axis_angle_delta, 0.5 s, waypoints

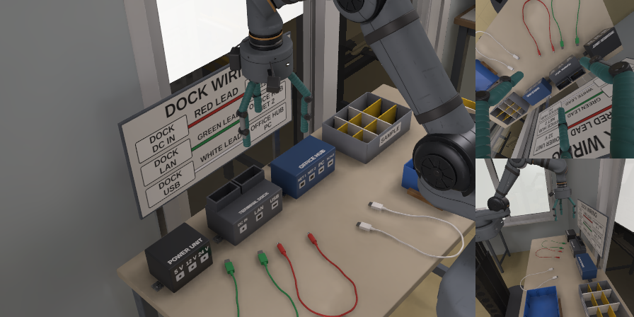R 625 -20 317, 0 0 -100, 0 100 0, 128. Base. Camera -48 754 1039, 56 -56 -61, -74 -67 -7

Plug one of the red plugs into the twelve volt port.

position: -0.7 0.7 -6.0; rotation: 0.00 0.02 1.00 8.2; gripper: 8.4
